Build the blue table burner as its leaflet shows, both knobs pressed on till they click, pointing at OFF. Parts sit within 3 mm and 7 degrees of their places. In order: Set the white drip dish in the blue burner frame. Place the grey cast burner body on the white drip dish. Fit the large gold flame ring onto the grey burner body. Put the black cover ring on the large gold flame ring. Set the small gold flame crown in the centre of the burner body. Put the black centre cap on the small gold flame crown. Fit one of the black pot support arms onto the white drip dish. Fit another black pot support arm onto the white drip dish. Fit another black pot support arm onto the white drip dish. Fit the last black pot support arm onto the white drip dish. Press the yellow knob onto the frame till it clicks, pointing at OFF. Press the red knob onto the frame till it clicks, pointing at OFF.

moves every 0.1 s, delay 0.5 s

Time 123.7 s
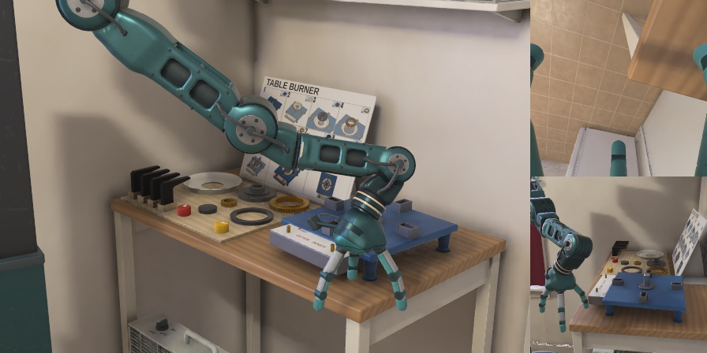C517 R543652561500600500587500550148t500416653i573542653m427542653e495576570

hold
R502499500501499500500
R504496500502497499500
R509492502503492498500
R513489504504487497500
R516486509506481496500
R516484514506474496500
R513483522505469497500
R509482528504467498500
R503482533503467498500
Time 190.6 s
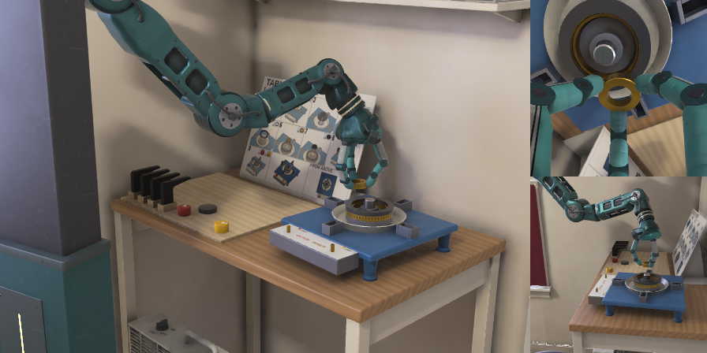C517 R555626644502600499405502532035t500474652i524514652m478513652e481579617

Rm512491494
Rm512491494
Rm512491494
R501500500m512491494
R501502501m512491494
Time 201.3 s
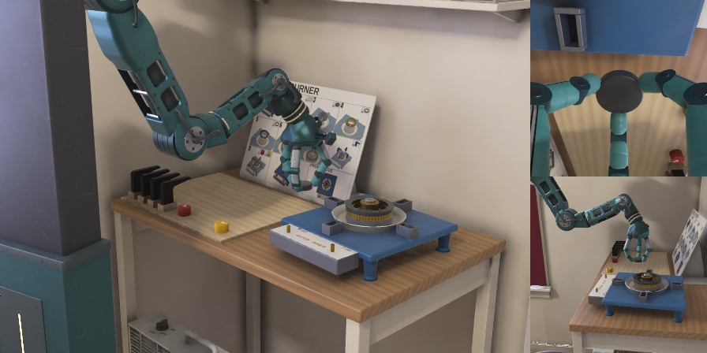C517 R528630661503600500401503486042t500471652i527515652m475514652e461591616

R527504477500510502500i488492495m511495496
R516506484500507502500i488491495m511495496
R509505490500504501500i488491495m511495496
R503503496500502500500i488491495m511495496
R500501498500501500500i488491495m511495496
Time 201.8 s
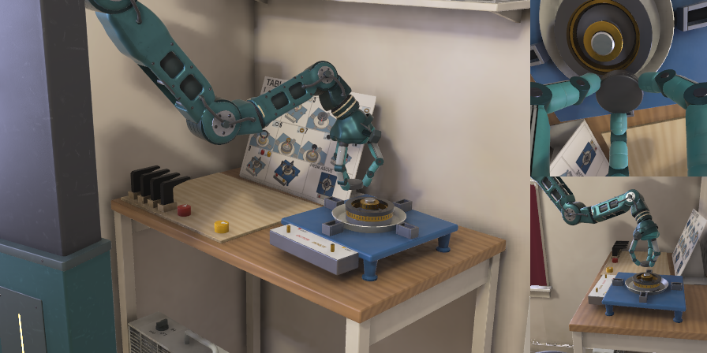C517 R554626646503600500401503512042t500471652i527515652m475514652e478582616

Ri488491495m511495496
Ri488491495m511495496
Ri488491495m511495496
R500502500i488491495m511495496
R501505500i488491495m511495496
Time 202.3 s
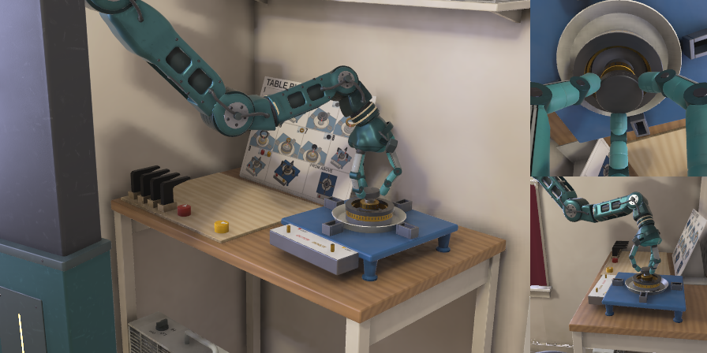C517 R558628641501600500402501519042t500471652i527515652m475514652e482579615

R501507500i488491495m511495496
R501507500i488491495m511495496
R500506500i488491495m511495496
R500505500i488491495m511495496
Ri488491495m511495496
Ri488491495m511495496
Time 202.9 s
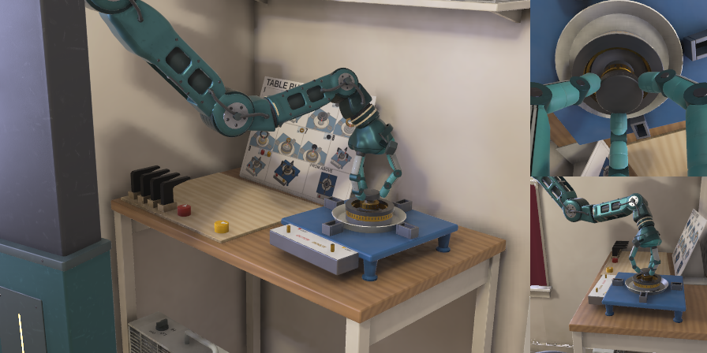C517 R559630641501600500402501519042t500471652i527515652m475514652e482579615

Ri489491495m511495496
Ri489491495m511495496
Ri489491495m511495496
Ri489491495m511495496
Rt500505498i494495498m505498498
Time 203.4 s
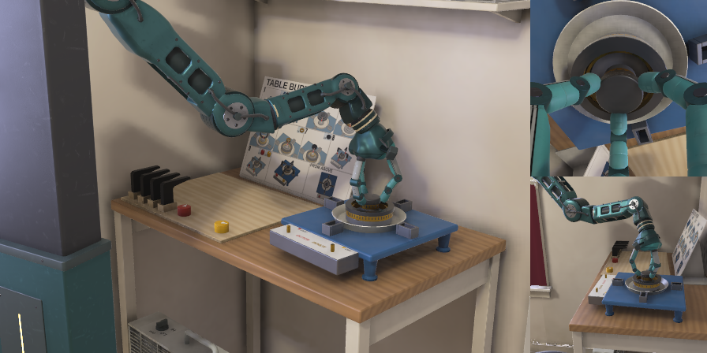C517 R559632640501600500402501519042t500471652i526515652m475514652e482579615

Rt500501500i500500501m501500500
Rt500499500i501500500m499500500
Rt500498500i501501500m499501500
R500501500t500498500i502501500m498501500
Rt500498500i502501500m498501500
Rt500495500i505503500m495503500
Rt500495500i504502500
Rt500496500
Rm498501500
hold
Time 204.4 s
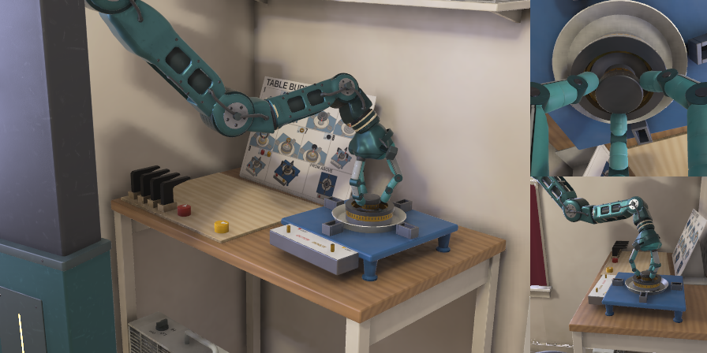C517 R559632641501600500402501519047t500468652i528516652m473516652e482579615

hold
R500495500t500505500i496497500m504498500
R499488500i491495500m508495500
R497481501500499500500t500505500i496498500m503498500
R494477503500498500500t500505500i496498500m503498500
R486481508499495500500t500505500i497498500m503498500
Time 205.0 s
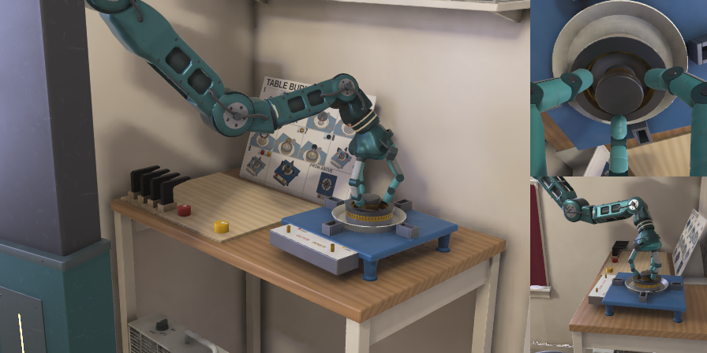C517 R559632640501600500402501519058t500463652i533519652m468519652e482579615

R475488514498491500500t500502499i495497499m504498499
R463496521498486500500t500501500i499499500m501500500
R454501526499483500500t500502500i498499500m502499500
R448503528499482500500t500506499i494496498m506496498
R445503529500481500500t500501500i498499500m501500500
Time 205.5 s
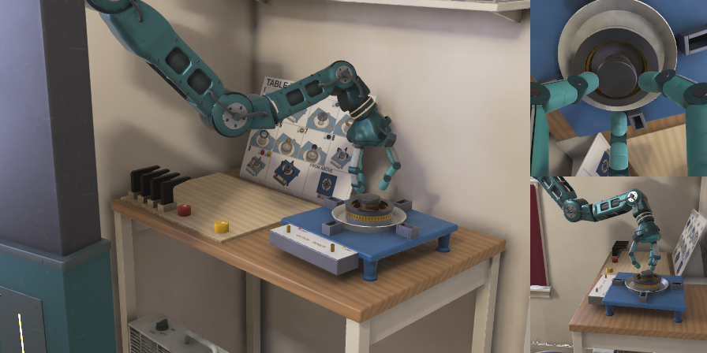C517 R557624641501600500401501517045t500470652i527515652m473515652e481580615

R444504530500481500500t500498501i502501501m499501501
R443506530500481501500t500497501
R443506530501480501500
R443506529501480500500
R443505529501480500500
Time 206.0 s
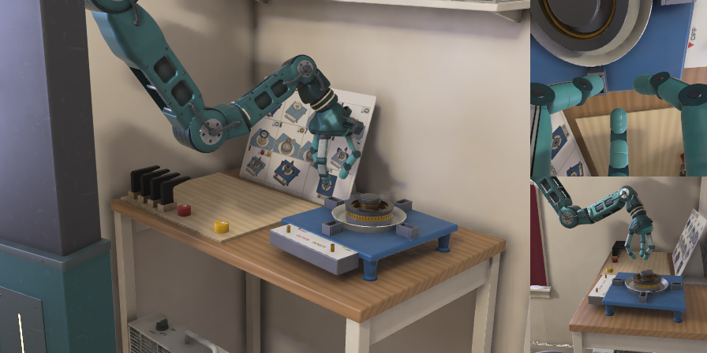C517 R532623655503600498401503486032t500475651i520512651m479512651e464590616

R443505529501480500500
R443505529501480499500
R443505528501480499500
R443504528501480499500
R443505528502481499500
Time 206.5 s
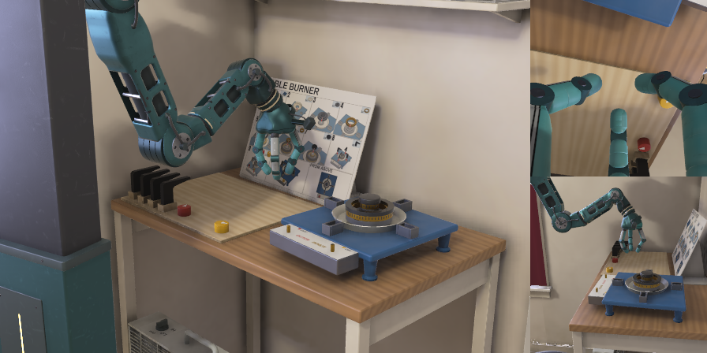C517 R502626670504600500412503452038t500472653i524514653m476514652e448596614

R443505528502481499500
R443506526502480499500
R445507525502481499500
R448509523501483499500
R457509519501485499500
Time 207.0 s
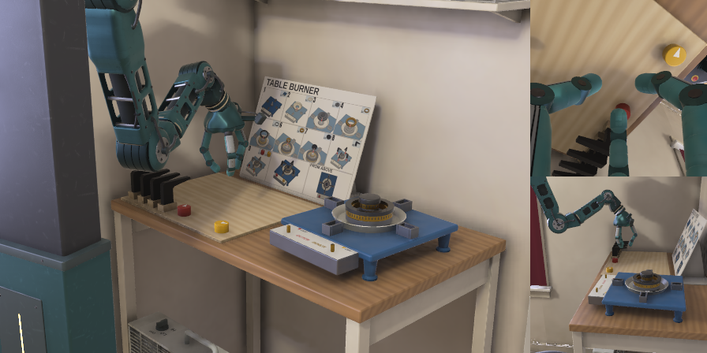C517 R475628684506600503433506426038t500472653i524514653m476514652e440598613

R467509514501488499500
R478507509501492499500
R487505505500495499500
R495503502
hold
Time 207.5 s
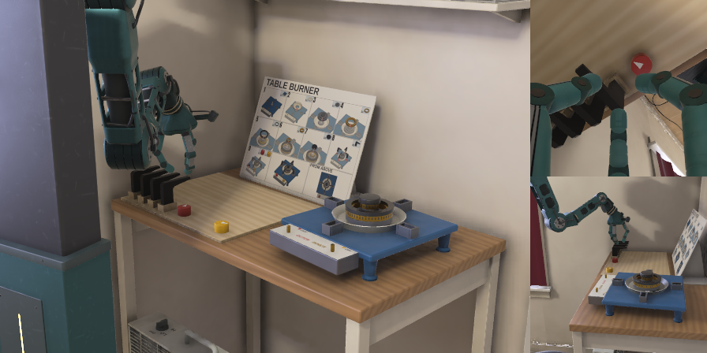C517 R445632698508599507463510408038t500472653i524514653m476514652e431597615

R500500500
hold
R500501500
R501505500
R501510499
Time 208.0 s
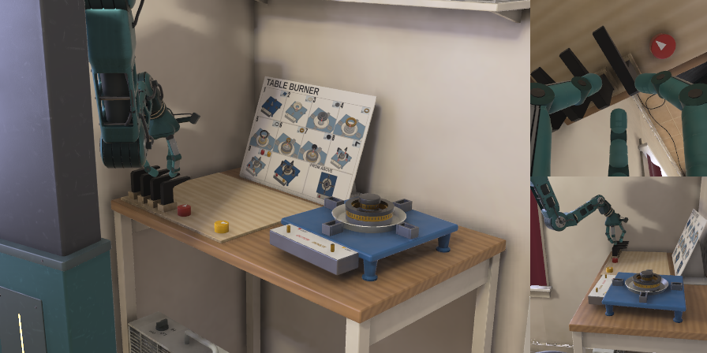C517 R438635701509599508471510405038t500472653i524514653m476514652e430597616

R501516499
R501520499
R500517500
R500511500501500500500
R500505500
hold
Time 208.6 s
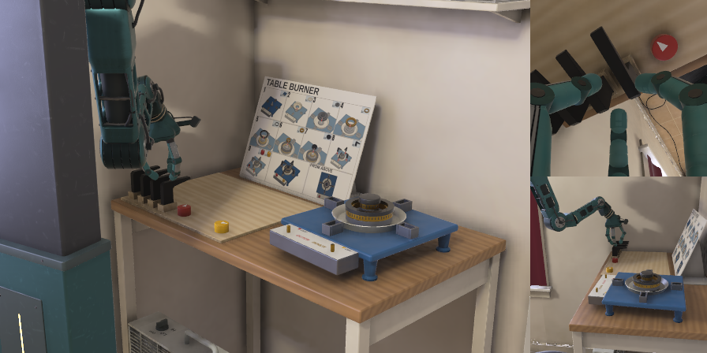C517 R438639701509599508471510405038t500472653i524514653m476514652e430598615

hold
Rt500503500i497498500m502499500
Rt500505500i495497500m504498500
Rt500505500
Rt500505500i495497500m504498500
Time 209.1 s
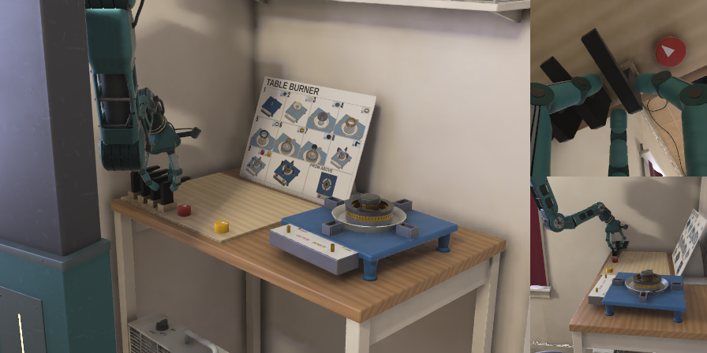C517 R439644701509599509471511405038t500472653i524514653m476514652e430598613

Rt500505500i495497500m504498500
Rt500505500i495497500m504498500
Rt500505500i495497500m504498500
Rt500505500i499499499m504498500
Rt500506500m504497500
Rt500506500m501500500
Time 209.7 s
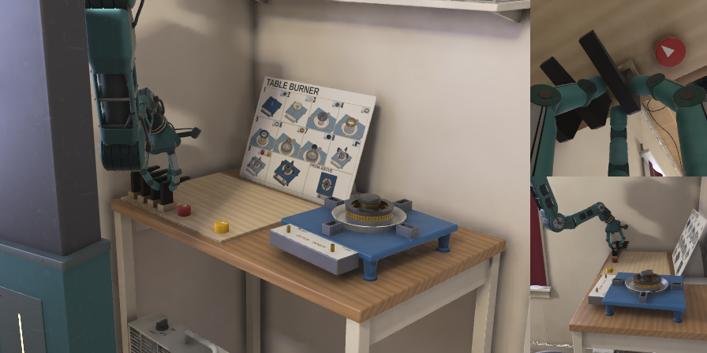C517 R439644700509599509471511405025t500479653i518510653m481511652e430598613

Rt500503498i494496497m503499498
Rt500504497i488493495m507496496
Rt500507495i483491492m511493494
Rt500509496i483491492
Rt500508496i485491493
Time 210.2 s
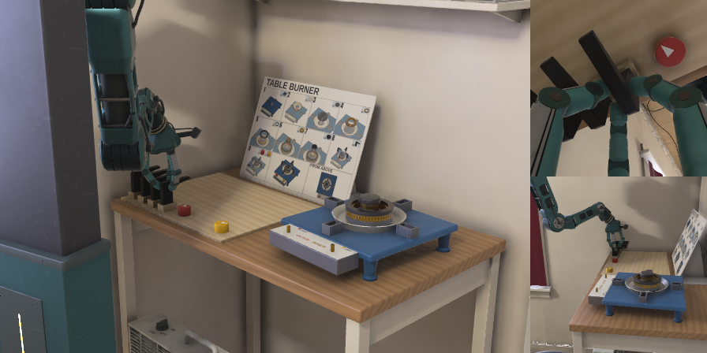C517 R439644701509599509471511405018t500486653i518510653m486508653e430598613

hold
Ri484491492
R499494500
R499488500
R500479500500501501500
R502474498501504503500
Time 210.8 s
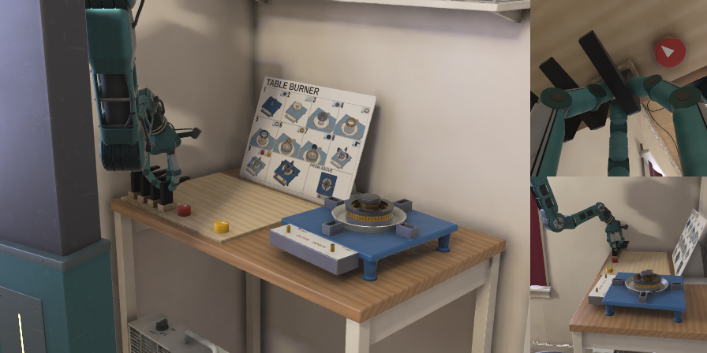C517 R439644700509599509471511405012t500488651i517510653m490506650e430598613

R507475495502511507500
R512481490503518511500
R516487488504524515500
R518492487505527517500
R518494488506528517500
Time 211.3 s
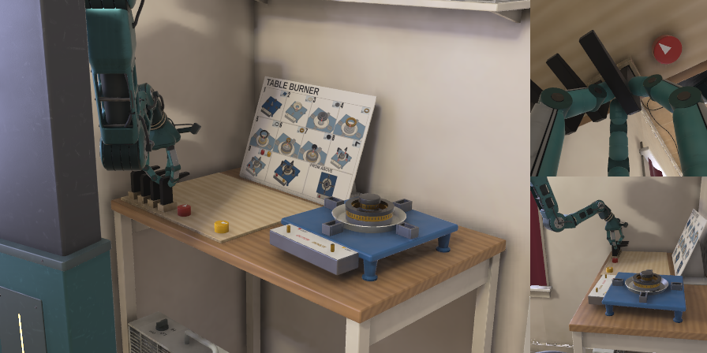C517 R438638700508599509470511405012t500489651i517510654m490506650e430598614

R517495488506529516500
R517496488505529516500
R517496488505529516500
R518497488505529516500
R518497488505530516500
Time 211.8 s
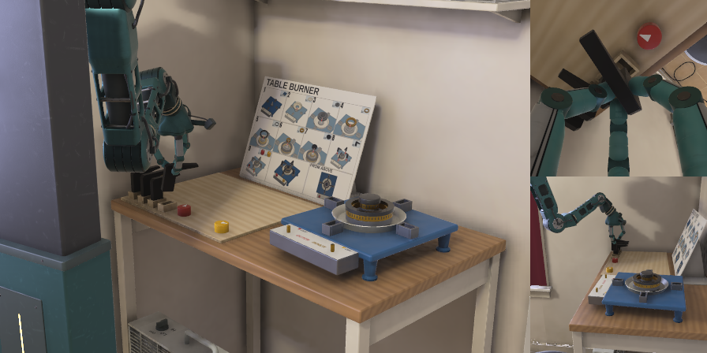C517 R444631696491598515439507421011t500489651i517510654m490506650e433598612

R518497487505530515500
R517497488505530515500
R517498487505530515500
R517497488505529515500
R517497487505529516500
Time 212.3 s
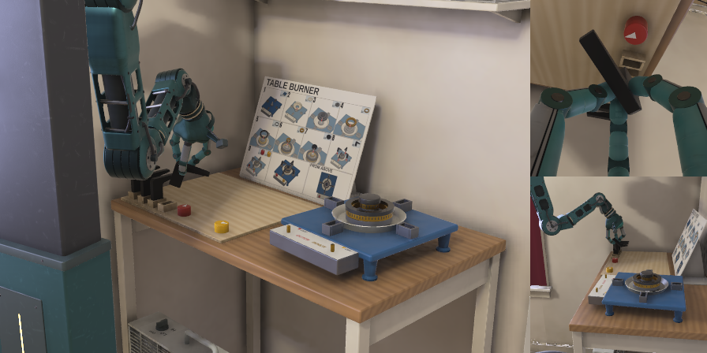C517 R454629690475589537406487468011t500489651i517510654m491505650e435600603

R518497488505529516500
R518498487505530516500
R518498487505530516500
R518498487505529516500
R518498488505529516500
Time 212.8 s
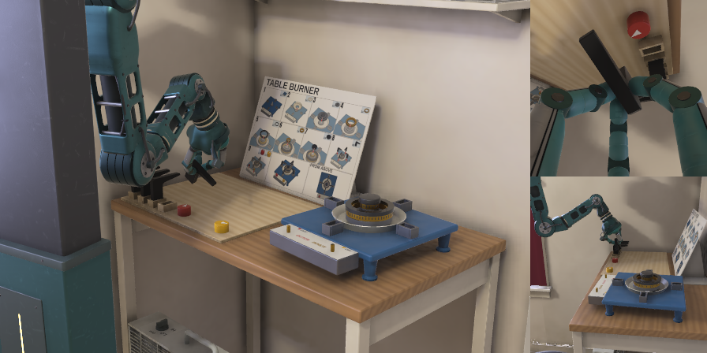C517 R463627684477578559410461517011t500489651i517510654m491505650e434601597

R518498488505529516500
R518498487505529515500
R518498487505529515500
R518497487506530516500
R518497487506530516500
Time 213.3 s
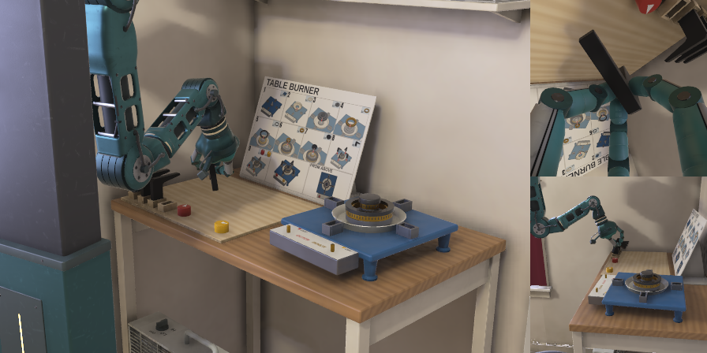C517 R473626678492567574444435552011t500489650i517510654m491505650e433601593

R518498486506529516500
R519498486506529516500
R519497486506529516500
R519497486506529516500
R519497486506530516500
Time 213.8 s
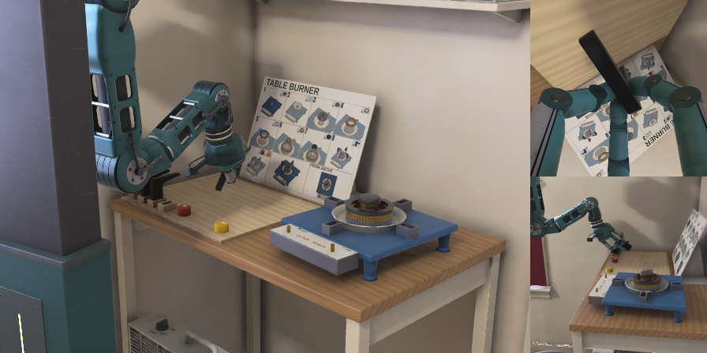C517 R482625672513560578492422562011t500490650i517510654m491505650e432601592

R519498486507530515500
R519497486507529515500
R519497485507529516500
R520497485506529516500
R520497485506530516500
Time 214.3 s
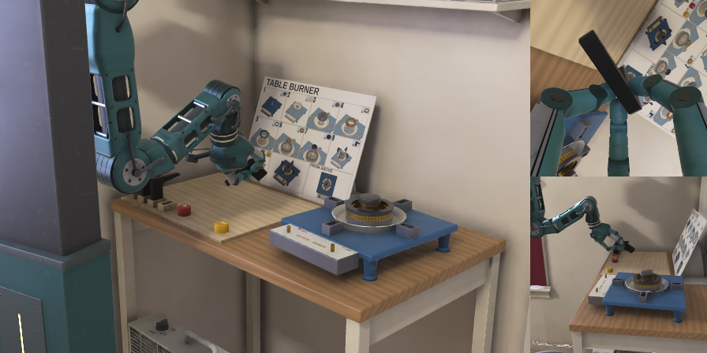C517 R494624664539560570549422540011t500490650i517510654m491505650e433601592

R519497485506530515500
R519497484507529515500
R519497484507529515500
R519496484507530515500
R519496485507529515500
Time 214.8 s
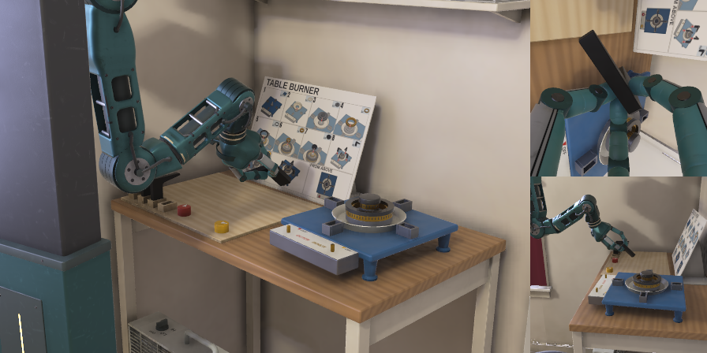C517 R503623657553566554577437501011t500490650i518510654m491505650e436601593

R519497485507529515500
R519497484506529515500
R518497484506530515500
R518497484507530515500
R518497484507530515500
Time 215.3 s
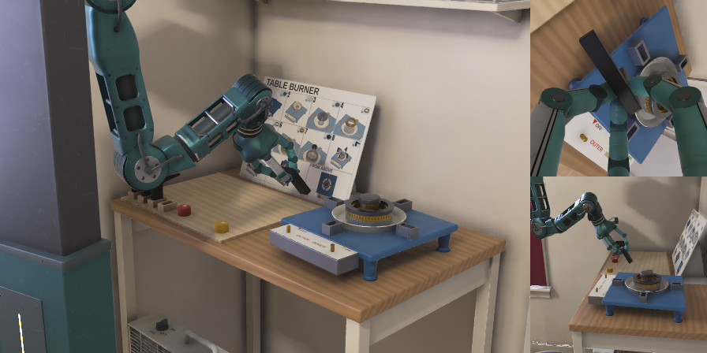C517 R514622647555578530577465447011t500490650i518510654m491505650e443600595

R518497484506529515500
R517499484506529515500
R517500484506530515500
R517500484506529514500
R517500484506528513500
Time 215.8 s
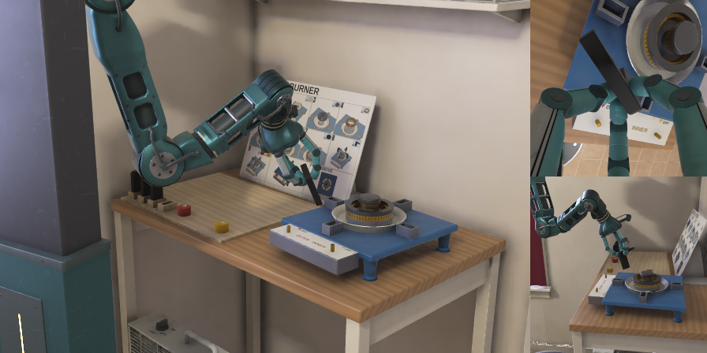C517 R523622639545588514549489413011t500490650i518510654m491505650e450599596

R514501486506524512500
R511501489505520509500
R507501493503513506500
R504500495501508504500
hold
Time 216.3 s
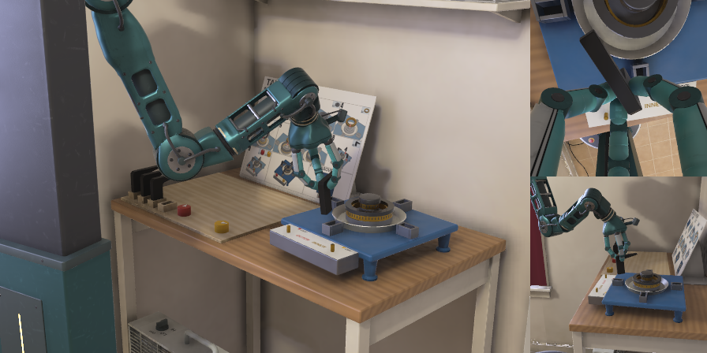C517 R533622630521597506493508401011t500490650i518510654m491505650e462595596

R500499500500501500500
hold
hold
hold
hold
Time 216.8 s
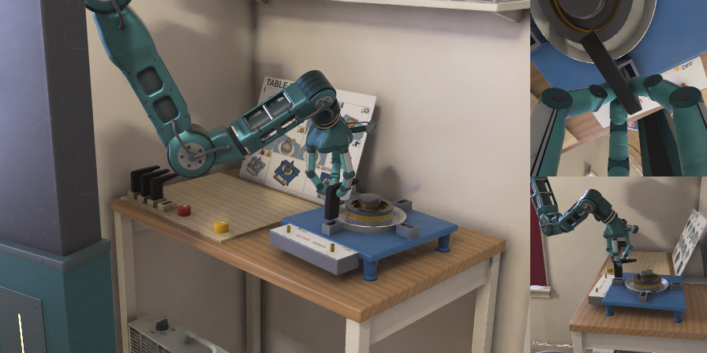C517 R537623626510599508466511407011t500490650i518510654m491505650e465594595

R499500500499500500500
R500501500497500499500
R500503501495501499500
R500504501494501498500
R499505501494500498500
R499504501495500498500
R500505500497500499500
R500505500
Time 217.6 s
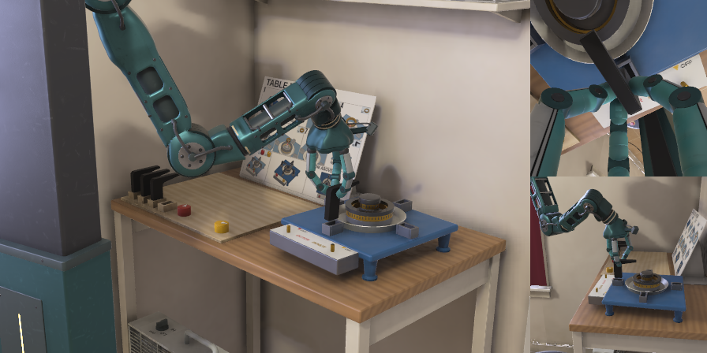C517 R537623626510599506465509407011t500490650i518510654m491505650e465594596

R500505500
R499505500
R499505500
R500504500
R500504500
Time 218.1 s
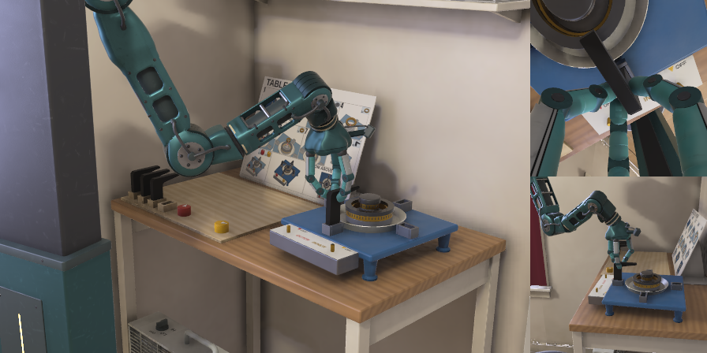C517 R537626626513599497464502407011t500490650i518510654m491505650e464594597

R500504499
R500503499
R500501500
hold
hold
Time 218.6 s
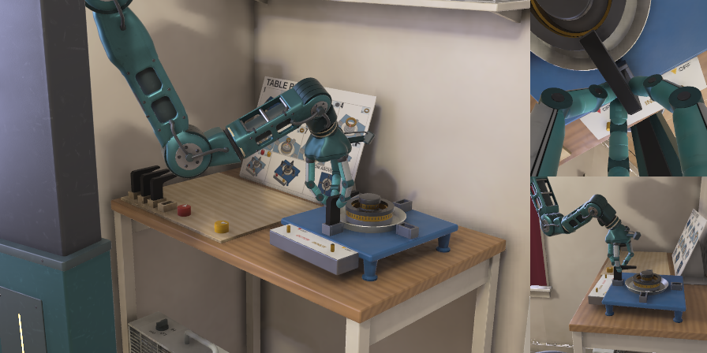C517 R537629626513599497464502407011t500490650i518510654m491505650e463595597

Rt500503499i492495496m503498498
Rt500501500i499500500m501500500
Rt500499500i501500500m499501500
R499501500t500498500i501500500m498501500
Rt500497500i501501499m498501500
Rt500497500i502501499m497502500
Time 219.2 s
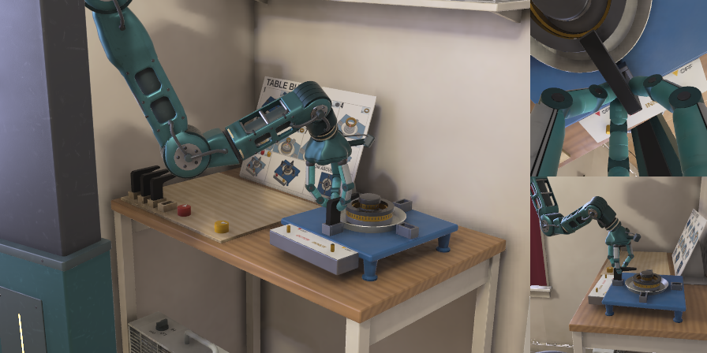C517 R537631626513599498464502407011t500490650i518510654m491505650e462595597

R500500500t500489501i506503499m491505502
Rt500487501i506504499m489506502
Rt500489501i503502499m490506502
Rt500494501
Ri499499500
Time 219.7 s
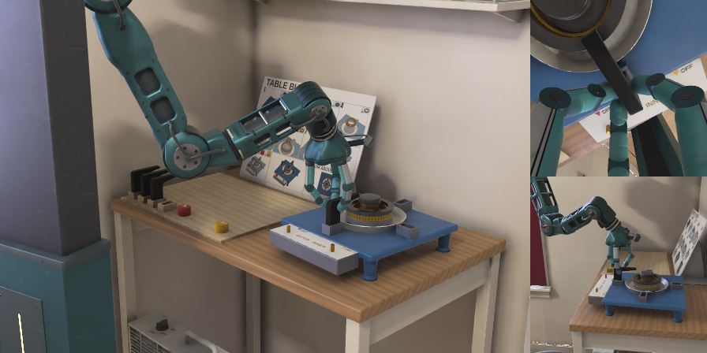C517 R537631626513599497464502407015t500488651i520512654m489506650e462595597

hold
R500497500t500499500
R500492500
R500485500
R500478500
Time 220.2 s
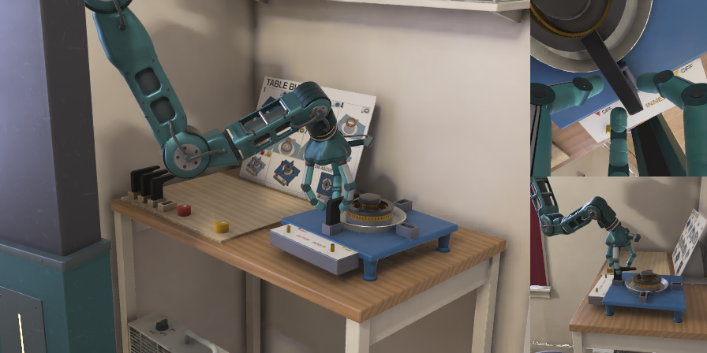C517 R537631626513599497464502407038t500474652i525515652m478513652e462595597

R496476504499498500500
R489479509498494501500
R481487516497489502500
R473495523496485502500
R465501531495480502500m499500500
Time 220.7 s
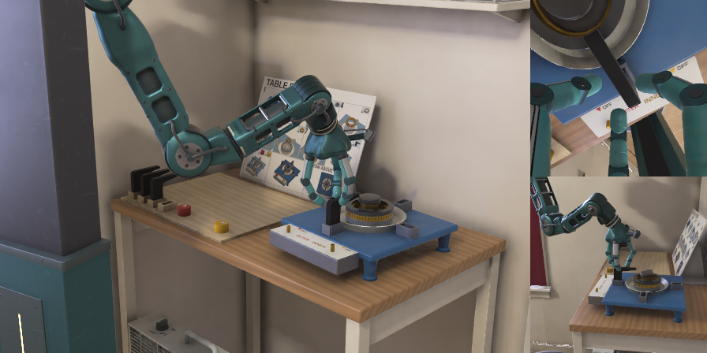C517 R537625626513599498464502407039t500472652i524514653m477514652e464594597

R458504536495476502500
R454506539496474503500
R453506541497473503500
R453507541498473503500
R452508540498473503500
